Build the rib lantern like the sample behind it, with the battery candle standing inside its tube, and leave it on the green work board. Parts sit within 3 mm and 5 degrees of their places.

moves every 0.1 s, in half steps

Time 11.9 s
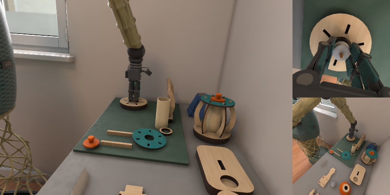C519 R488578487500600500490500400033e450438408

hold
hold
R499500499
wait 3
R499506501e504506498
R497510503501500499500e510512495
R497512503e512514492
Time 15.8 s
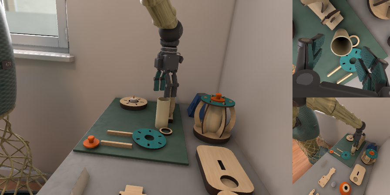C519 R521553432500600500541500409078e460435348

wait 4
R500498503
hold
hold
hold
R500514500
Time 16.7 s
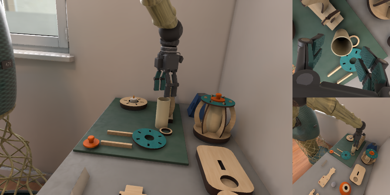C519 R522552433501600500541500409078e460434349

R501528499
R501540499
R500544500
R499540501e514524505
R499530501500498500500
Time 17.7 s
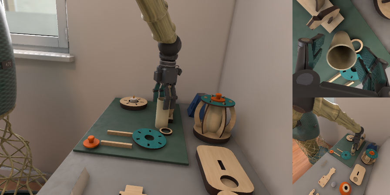C519 R522565433500600500541500409078e464441351

hold
hold
hold
hold
hold
R500492500
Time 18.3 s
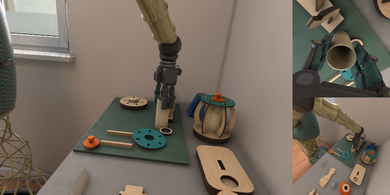C519 R522565433500600500541500409052e464441351

R500480500
R499464501
R496454502
R488448510500504500500
R473450524499508499500e481468509
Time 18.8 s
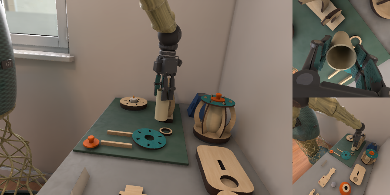C519 R521556433500600500540500408052e461435350

R454452547496514499500
R439460566496520499500
R434468580496522499500
R434474586496526499500e469464580
R437480592494528500500e471474587
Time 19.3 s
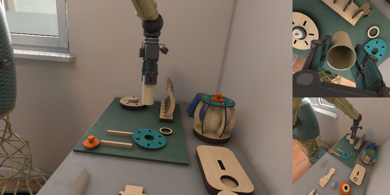C519 R504546453501600496520496402052e453424366

R441482596494528500500e470480595
R447488598494528500500e470490597
R453490601496526499500e473498597
R462496601496522499500e478508594
R468502596497520500500e484516588
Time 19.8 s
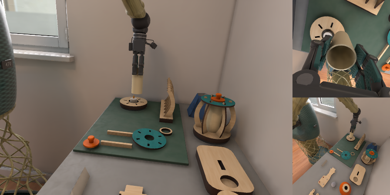C519 R491543480500600491496491401052e445422392

R479514576499514501500e491522568
R488522551500508500500e498524550
R495534526500504500500e504524531
R499544507e511524518
R500538500e510518510
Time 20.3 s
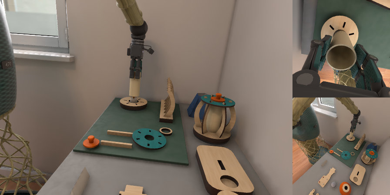C519 R488552490499599489490489401052e445428405

R500526500e506510505
R500510500e501504501
R500502497e501500499
Re500500497
hold
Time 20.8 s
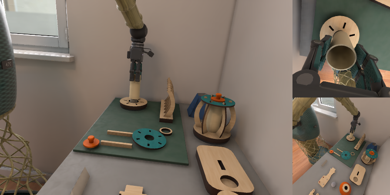C519 R488554489499599490490490401052e446430406

R499502501
R497512500
R494522497
R496520499
R497512500
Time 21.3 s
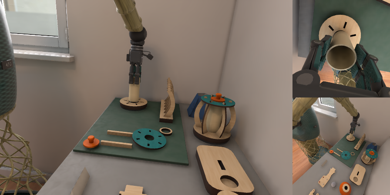C519 R488558489499599490490490401052e446431407

R499504504
R502500507
R502500507
R500502503501500499500
R499504499504500498500
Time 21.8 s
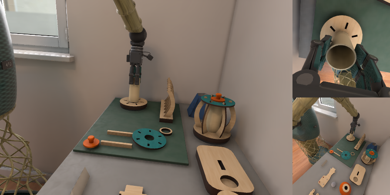C519 R488559490500600490490490401052e446432408

R498506496506500500500
R499508486513500498500
R498510479518500498500
R497504483514500499500
hold
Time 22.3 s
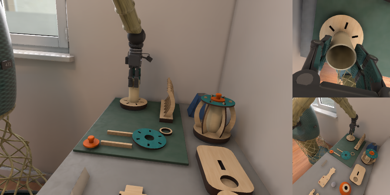C519 R487561487500600501490501400052e448430400

R500502500
hold
R500500500500500500516
hold
hold
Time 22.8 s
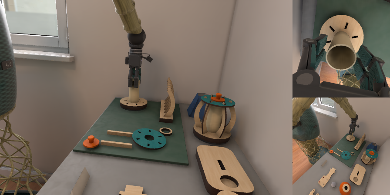C519 R487561487500600501490501400068e448430400

R500500500
R500498500
R500484500e501496493
R500468500e497488486
R500450500e489478485
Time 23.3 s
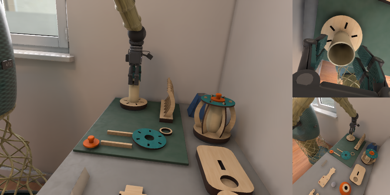C519 R487556487500600501490501400068e448428398

R503442500500500500488e488476483
R520446505e495488487
R541460511499500501460e508508497
R574472520499500501469e523530508
R602478529500500500486e533552517
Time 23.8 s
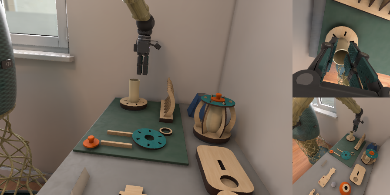C519 R500544490500600500490500400024e448428397

R616484531e538568527
R622490531e538578535
R620498532e537588545
R613506531e533594552
R592520525e525588547
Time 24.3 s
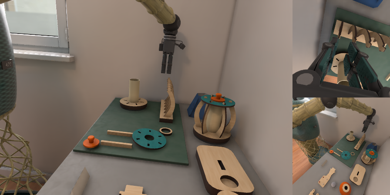C519 R531543498499600500490500400024e458450406

R561530516500500497500e517570538
R529548507e514550521
R510562504e512538511
R500562503
R497550500
